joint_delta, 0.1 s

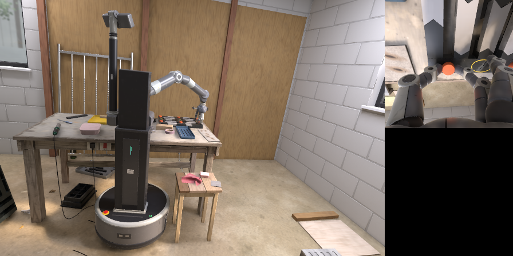R joints 43 59 -9 60 -6 70 -82, 566 -522 62, 8 1 -100, 99 15 8, 26, tips 0 -27 175, 30 94 176, 0 22 178, -30 95 176. Torso joints 716. Base. Camera -1557 -324 600, 96 -6 -28, -3 -99 11

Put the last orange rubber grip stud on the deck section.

R500501500501501498501485t500515495i500500500m500476491r500500500 B500500500
